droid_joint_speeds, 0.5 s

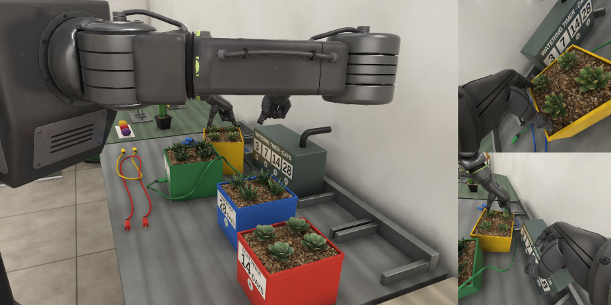R joints 89 57 -98 105 72 -42 55, 565 -168 1019, -5 35 -93, 99 14 0, 11, tips 14 23 90, 15 56 91, 5 36 62, -8 34 56, -18 33 51. L joints 77 7 -87 33 105 -49 -39, 692 37 934, 0 0 -100, -58 81 0, 53, tips 13 6 105, 12 -83 106, 5 -36 63, -8 -34 55, -18 -33 50. Torso joints 773. Base. Camera -236 -554 1300, 79 48 -38, 52 -85 1

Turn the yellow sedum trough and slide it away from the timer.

[0.00, 0.00, 0.00, -0.01, 0.00, 0.00, 0.00, 0.86, 0.000, 0.000, 0.000, 0.000, 0.000, 0.000, 0.000, 0.000, 0.000, 0.000, 0.000, 0.000, 0.000, 0.000, 0.000, 0.00, 0.08, -0.03, 0.11, -0.05, 0.05, 0.18, 0.59, 0.001, -0.039, 0.003, 0.002, 0.035, 0.004, 0.000, 0.001, -0.006, 0.000, 0.000, -0.004, 0.000, 0.000, -0.004, 0.000, 0.000, 0.000, 0.000]
